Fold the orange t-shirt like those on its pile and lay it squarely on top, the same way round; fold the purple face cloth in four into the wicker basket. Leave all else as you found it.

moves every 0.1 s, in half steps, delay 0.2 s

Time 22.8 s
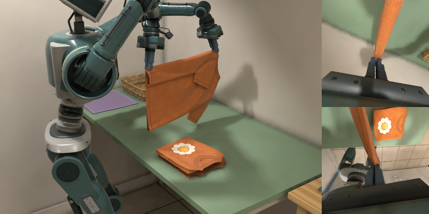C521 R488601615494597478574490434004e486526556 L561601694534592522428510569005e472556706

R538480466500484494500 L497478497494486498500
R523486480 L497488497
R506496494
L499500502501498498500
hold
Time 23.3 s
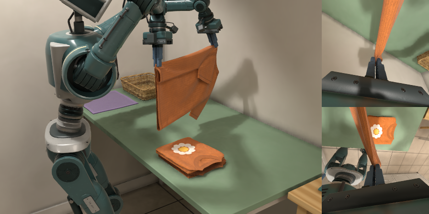C521 R495597608500597478580486441004e486527548 L561597694533592521423513562005e472554706

L500500500500500500500
hold
hold
hold
hold
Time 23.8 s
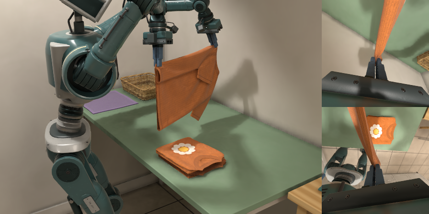C521 R495597608500597477580486441004e486527548 L561597694533592522423513562005e471554706

hold
hold
hold
hold
hold
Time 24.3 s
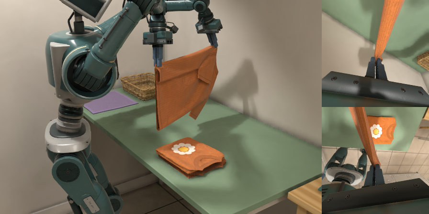C521 R495597608500597477580486441004e486527548 L561597694533592522423513562005e471554706

hold
hold
hold
hold
hold
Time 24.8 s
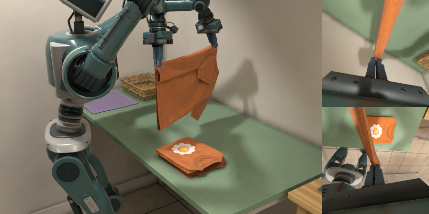C521 R495597608500597477580486441004e486527548 L561597694533592522423513562005e472554706

hold
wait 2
B499502504
B499508512
R499498502 B499516522
B498522532
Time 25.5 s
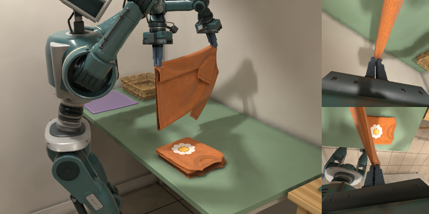C521 R495597611501598478581487443004e486527550 L558597699533592523421513560005e469554708

B498527539
B497531544
B497533547
B497533548
B497532547
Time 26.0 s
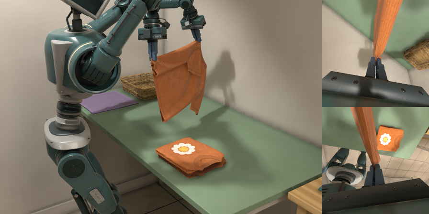C521 R488597637504597478588486455004e489527576 L539597732529592527414513548004e449554729

B497529543
B497525537
L501498496 B498521530
B499515521
B500507511
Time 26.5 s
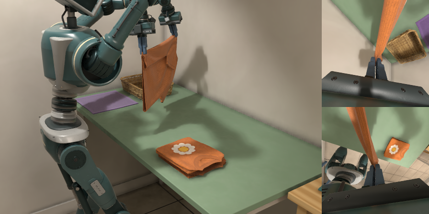C521 R477597662507597478594486469004e487527602 L512597764525592531407514534004e424554747

hold
hold
hold
hold
hold
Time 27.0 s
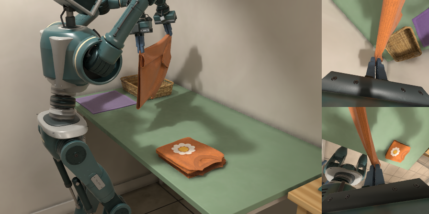C521 R476597665508597479595486471004e487527605 L509597767524592532406513533004e421554749

hold
hold
hold
hold
hold
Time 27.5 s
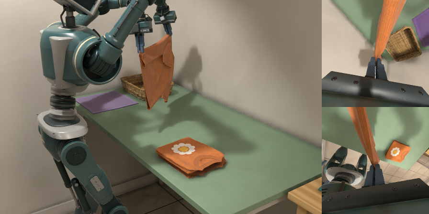C521 R476597665508597479595486471004e487527605 L509597767524592531406513533004e421554749

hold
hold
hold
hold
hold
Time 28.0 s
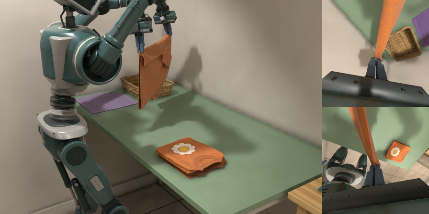C521 R476597665508597479595486471004e487527605 L509597767524592531406513533004e421554749

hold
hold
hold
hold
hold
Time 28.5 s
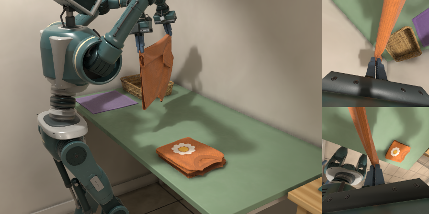C521 R476597665508597479595486471004e487527605 L509597767524592531406513533004e421554749

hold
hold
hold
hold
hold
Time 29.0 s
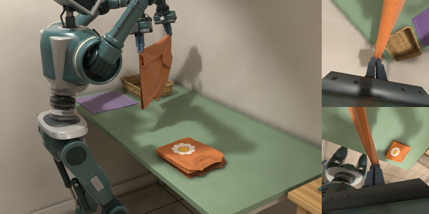C521 R476597665508597479595486471004e487527605 L509597767524592531406513533004e421554749

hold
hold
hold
R528500496501492496500 L501500502497494497500
R555500490500484492500 L503500505491486495500
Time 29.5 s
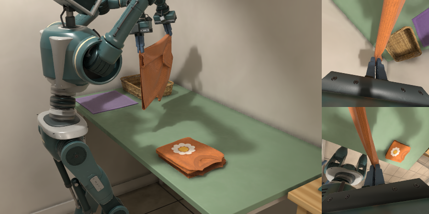C521 R477597665508597479595486472004e487527605 L509597767524592531406514532004e421554749

R566500489501482490500 L505500506489484495500
R566500491503482490500 L505500504492486493500
R564500495502482492500 L503500505492486493500
R566500497502482492500 L503500505492484493500
R565500499503482490500e512510483 L505500506492484493500
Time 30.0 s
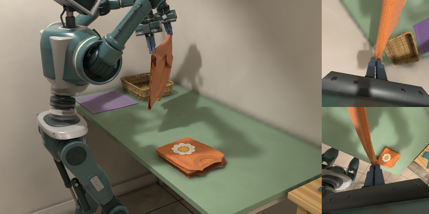C521 R495597662519597483597479488004e492530599 L510597769526593527404521517004e422556749

R565500501503482490500e510508482 L505500506492486493500
R562498502503482490500e513512485 L503500505492486493500
R564500503502482492500e515514486 L503500505492486491500
R563500505504484493500 L503500505494486492500
R562500509504484493500 L503500503494486492500
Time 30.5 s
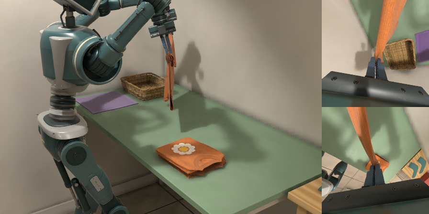C521 R511597663528595489596472502004e496533595 L511597770528593523404528504004e421557750

R562500509504482493500 L505500504494486494500
R562500511504482493500 L505500506494484494500
R561500512504484495500 L503500505494484492500
R560500514504484495500 L503500505494486492500
R558502516504484495500 L503500503494488492500
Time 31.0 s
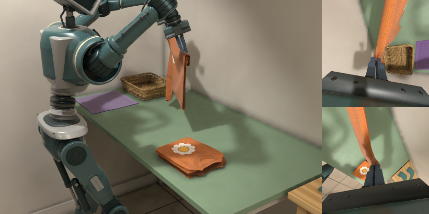C521 R528597665535594497593466515004e501538592 L512597771531592522407534489004e421557751

R558500516504484495500e510512503 L505500504495486494500
R557500518506484495500 L503500503495486494500
R554502521506484495500 L503502503496486493500
R554504521504484495500 L503502503496486493500
R554502523504484495500 L503504503496488493500
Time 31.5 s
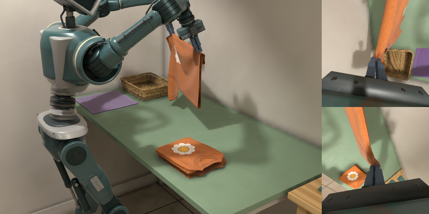C521 R545597670539592508587461529004e504543594 L513597772535591522412540474004e420558752

R553502525506486495500 L503504503496488493500e493496502
R553502525506486495500 L503502503495486494500
R551504526505484497500 L503502503495486494500
R551504526505484497500 L503506503497488495500
R548504527505486497500 L503506503498488493500
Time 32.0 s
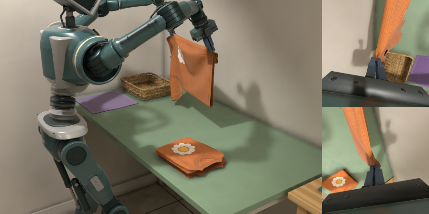C521 R559598676540590516582457538004e508549598 L514598773537590523418543463004e420558752

R548504529503486497500 L503504503498488493500
R548504529503486497500 L503504503497488495500
R542504527505488497500 L503504503497488495500
R524504516503492497500
R508500507 L500498500499498498500
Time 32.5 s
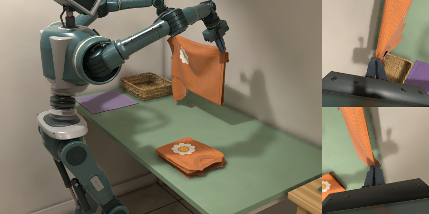C521 R573600684539589525575454547004e511556606 L515600774539588526425547453004e419558752

hold
hold
hold
R501500498
L500500500
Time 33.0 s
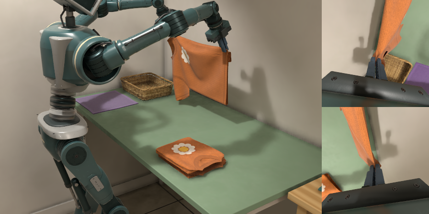C521 R573600684540588525574453548004e511557607 L515599774540588525426547452004e419558753

hold
hold
hold
hold
hold
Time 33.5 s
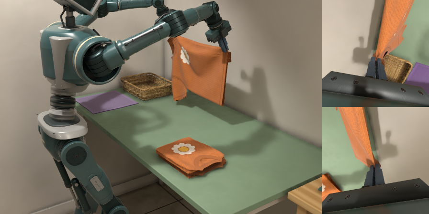C521 R573600684540588525574453548004e511557607 L515599774540588525426547452004e419558753

hold
hold
hold
hold
hold
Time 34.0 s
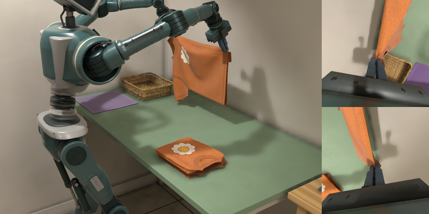C521 R573599684540588525574453548004e511557607 L515599774540588525426547452004e419558753

hold
hold
hold
hold
hold
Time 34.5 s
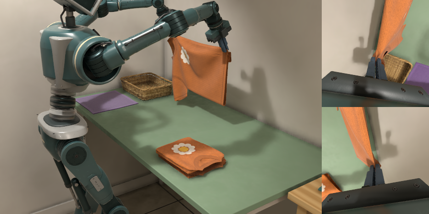C521 R573600684540588525574453548004e511557607 L515599774540588525426547452004e419558753

R490488493499500502500 L489488495499498502500
R479476487 L481478488
R474474484499500502500e492478479 L476478482499500502500
R474482482499500504500e492480479 L474484484497500503500
R476490482 L474490484
R474496482497500503500 L472496483497500503500
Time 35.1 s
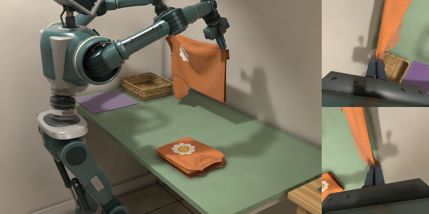C521 R568595681538589525575455548004e510553603 L510595771538589525425545452004e415556753

R472504481497500503500 L470502480497500503500e477488506
R470510480499500504500 L470510480496500505500
R469518478496500505500 L469518480
R469524480496500505500 L469524480496498505500
R467528479 L467528479
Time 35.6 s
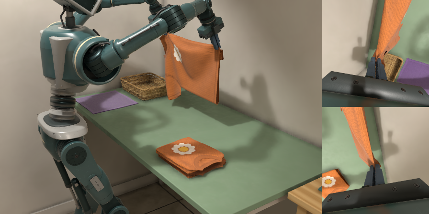C521 R560597676535591523577458549004e509551595 L502597765535591523424542451004e408554756

R467528477499500504500 L467530477497500503500
R467528477496500505500 L467530477497500503500
R467530479496500505500 L467530479496500505500
R465534477 L465532479
R465534477497500503500 L465534477497500503500e477502508
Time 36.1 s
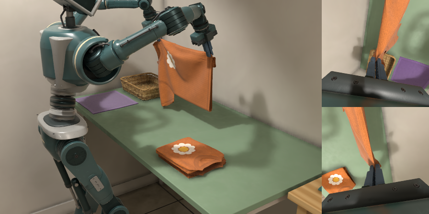C521 R551605670532593521578462550004e509552588 L493605760532593521422538450004e401556759

R465536477e498500479 L466536475497500503500
R465538477499500504500e499502477 L463540476496500505500
R465540477498498506500e499506477 L463540478
R463540476e500510479 L463540476499500504500
R463540476497500503500 L465540477499500504500
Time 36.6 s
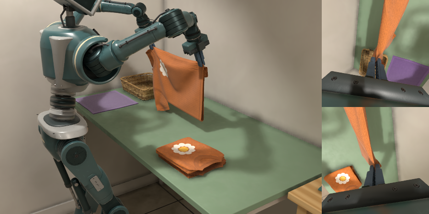C521 R541615664529594519579466551004e509553581 L483615753529594519421535449004e395557762

R465540477497500503500 L465540477497500503500
R465540477497500503500 L465540477497500503500
R465538477499500504500e504520480 L465538477497500503500
R467538477499500504500e506528479 L465538479497500503500
R467538477497500503500e505524483 L467538477497500503500
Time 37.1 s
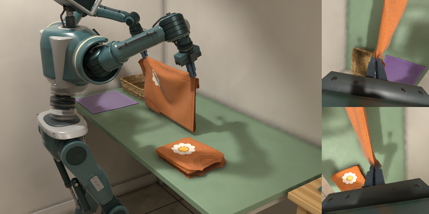C521 R531626657526595517580469552004e510557575 L474626747526595517420532449004e390561764

R467538479497500503500 L467538479497498503500
R467538479499500504500 L467538479497500503500
R467538479499500504500 L467538477499500504500
R470534480e504520489 L469534478499500504500
R483520488e503516490 L481520488
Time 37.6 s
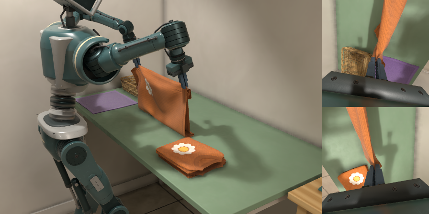C521 R523636652523596516581472552004e511562571 L465636742524596515419528448004e387565766

R493506496e501508496
hold
R500500500
hold
L500500500
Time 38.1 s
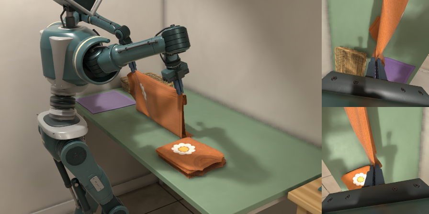C521 R520639650523596516581472552004e511564570 L462639740523596515419527448004e386566766

hold
hold
hold
hold
hold
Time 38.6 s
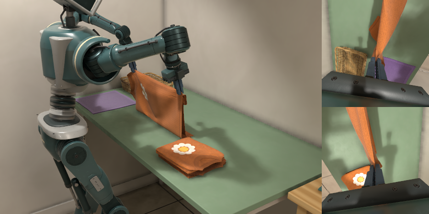C521 R520639650523596516581472552004e511564570 L462639740523596515419527448004e386566766

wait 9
R504500501 L502500501 B499500500
R507500504 L507500504 B497500500
R510500507 L510500507 B494500500
R514500509 L514500509 B492500500
R516500509 L518500510 B490500500
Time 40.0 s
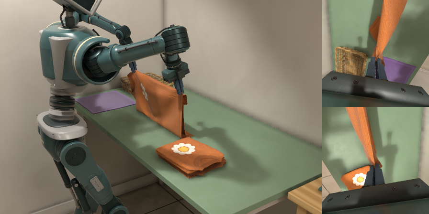C521 R520639650523596516581472552004e510564570 L462640740523596515419527448004e386566765

R519500512 L521500513 B488500500
R523500515 L523498515 B486500500
R524500516 L523498515 B485500500
R524498516 L524500516 B485500500
R524500516 L526500516 B485500500
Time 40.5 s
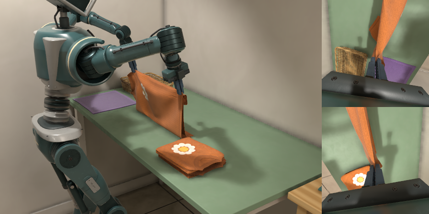C521 R520639650523596515581472552004e506565570 L462639740523596515419527448004e384566761

R524500516 L524500516 B486500501
R523500513 L521500513 B487500501
R521500513 L521500513 B488500500
R517500512 L519500512 B489500500
R514500509 L514500510 B491500500
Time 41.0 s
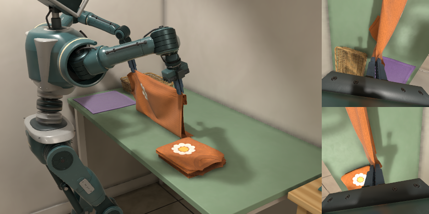C521 R520639650523596515581472552004e501565570 L462639740523596515419527448004e382567757

R510500507 L508500507 B494500500
L505500504 B497500500
R503500503
R502500501
L500500500
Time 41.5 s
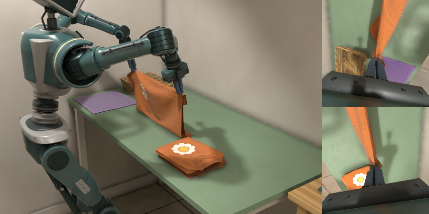C521 R520639650523596516581472552004e499566571 L462639740523596515419527448004e381567755

hold
hold
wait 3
R488514492499500502500 L488514492499500502500
R476530484497500503500 L474530484497500503500
R472536481497500503500 L469534480
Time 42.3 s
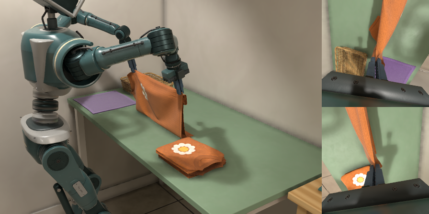C521 R520640650523596516581472552004e499566570 L462640740523596515419527448004e381568755

R472534481497500503500 L471534479497498503500
R472532481497500503500 L471534479
R472534481497498503500 L470534480497500503500
R472534481499498504500 L470532482497500503500
R472532481499500504500 L470532480496500505500e489524507
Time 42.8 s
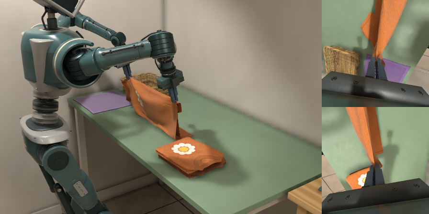C521 R511650645520597513581477553004e499570568 L453650734520597513419523447004e378571757

R476530484497500503500e504528489 L472530481e494528506
R476530484497500503500 L472532481499498504500e496524505
R476532484499500504500 L474532482497498503500e494522505
R474532482499498504500 L474530482497500503500e490530505
R474530484497498503500 L472528483497500503500
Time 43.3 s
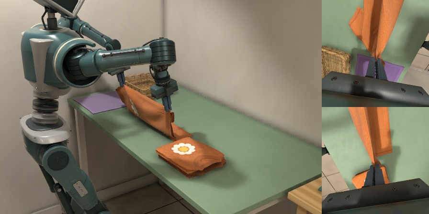C521 R505658641517598511582480554004e500575566 L446658729516598511419520446004e376578758

R476528484497500503500 L474528484
R476530484e502524494 L474530482497500503500e493524502
R477528485499500504500e501534490 L474530482e489532501
R477528485 L474528484499498504500e491526503
R477528485498498501500 L474528484499498504500
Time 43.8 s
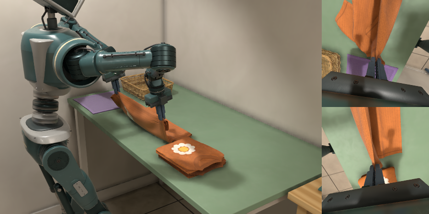C521 R498667636513599509582484555004e500581564 L438667724514599509418516445004e373585759

R477528487497498503500 L474528484497500503500e493522502
R477526487e501506502 L476528484e487530500
R477526485499500504500e501514498 L476526484497498503500e489530501
R479526485 L476524484e494522498
R479528485498498501500e497524495 L476526484e492522498
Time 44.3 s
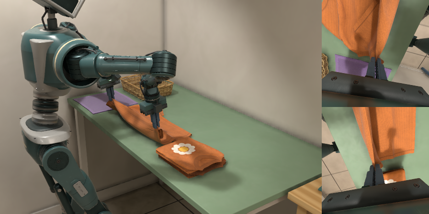C521 R492674632511599508582486556004e500585563 L432674720511599507418514444004e371592760

R477526487497498503500e499532491 L476526484499500502500e492526498
R479524487 L477526485497498503500e486532498
R481524488499500502500 L479524485e485536495
R488514492 L486514491499500502500e490522497
Le496508499
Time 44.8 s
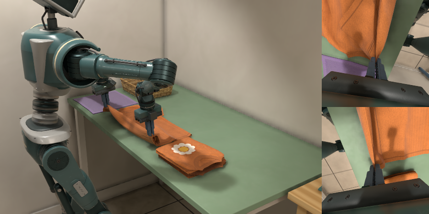C521 R486681628509599506582489557004e500592562 L425681716509599506419511443004e368600759

hold
hold
hold
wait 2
R491506495 L492506493499502502500
R483512488 L481512486499506502500
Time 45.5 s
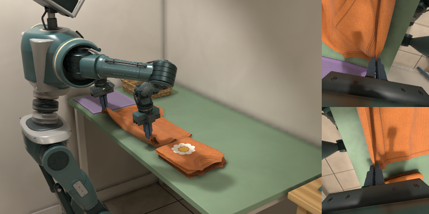C521 R485683628509599506582489557004e500592562 L424682715508599506418510443004e367601759

R477514485 L477516485498506501500
R479512485 L477514487498506501500
R481512488 L481512488499506502500
R483512488e494520492 L483512488499506502500
R483512488e493522488 L483512488500504500500
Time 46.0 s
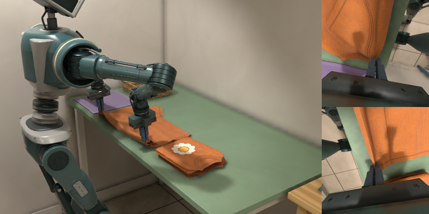C521 R479686624509599506582489557004e499595560 L418686711507600505415508448004e366603759

R486510491e494520494 L485512489500504500500
R486510491 L486512490
R488512492 L488510492500504500500e493514496
R488512492 L488510492e489516496
R490508493 L490510493500502500500e492512498
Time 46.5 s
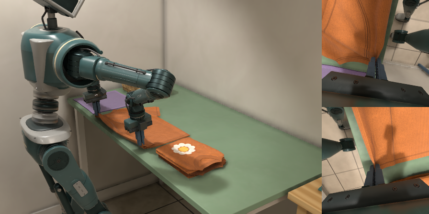C521 R476690621509599506582489557004e498599558 L414689709507600505413509451004e364606758

R493504496 L495506496
hold
hold
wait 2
R495500496498500501540 L495498496500502500540
R490500493498500501540 L489498495500504500540e490506497
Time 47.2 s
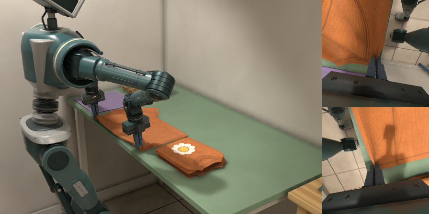C521 R474690621509599506582489557004e498600558 L413690708508600505413509452004e363607758

R490498493500500500539 L487498494499506502535e487510496
R492496493 L489496495499506502500e489508496
R492494493 L493494496e490504497
R493492496 L495490496500502500500e496498499
R495488496 L495486496
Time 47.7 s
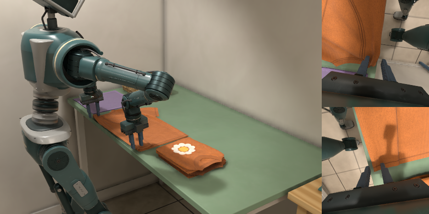C521 R472690619508599505582490557043e497600557 L411689707507600504411508455046e360609757

R498482499 L497484497500502500500
R500474500 L500476500
R503470503498498499500 L503470503502502501500
R506462506498498501500 L508462502
R510458509 L513458504500502500500
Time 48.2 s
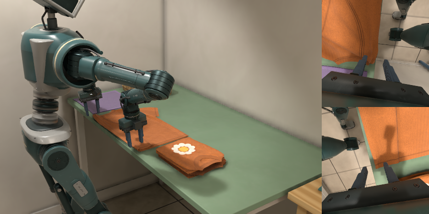C521 R471685619509599505582490557046e497598555 L410685706507600504410508457046e359606758

R512460508 L513460506
R512466510499500502500 L517464507
R517472514 L522472509
R522478517498500501500 L530478511
R525482520 L539482516
